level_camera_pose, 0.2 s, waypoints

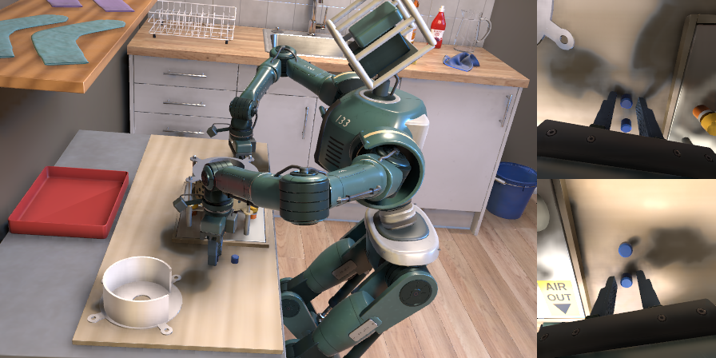R -19 770 1540, 1 100 0, -25 0 97, 32. L -52 770 1106, 1 100 0, 18 0 98, 32. Base. Camera 800, 4 45 89, 100 -9 0
R495693635501600500475500597032 L487693526501600500518500598032 B500500500

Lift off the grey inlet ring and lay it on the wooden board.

R495691635
